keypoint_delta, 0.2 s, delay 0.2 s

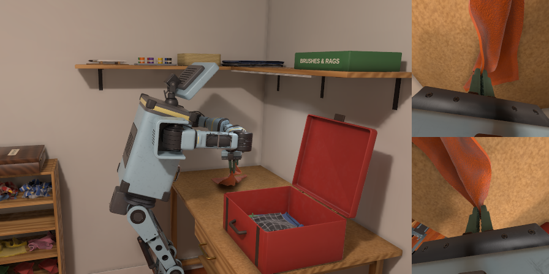R 163 615 1972, 8 100 -2, 97 -8 -22, 6. L 202 625 2167, 8 100 -1, -97 8 22, 3. Base. Camera 767, 0 21 98, 100 -2 0

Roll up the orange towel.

R504453503516500496525494501 L483436512524498496516496503 B500500500
